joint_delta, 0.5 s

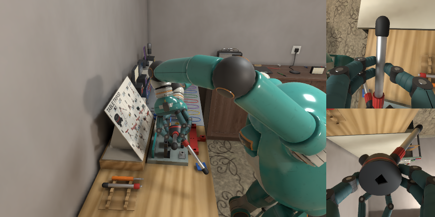R joints 88 70 -62 116 -49 36 42, 448 7 253, -3 90 -43, -100 -3 1, 56, tips 0 -39 145, 12 35 146, -12 34 146. L joints 150 43 -118 85 -47 101 55, 456 139 306, -27 39 -88, 96 8 -26, 9, tips 0 12 144, 12 -13 146, -12 -13 146. Torso joints 415. Base. Camera 453 751 747, 6 -88 -47, -100 -8 1

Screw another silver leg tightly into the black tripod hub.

R497498500499501499498485t500538487i500469490m500469490 L538591582754278385690491t500469480i500527486m500527486 T501 B500500500
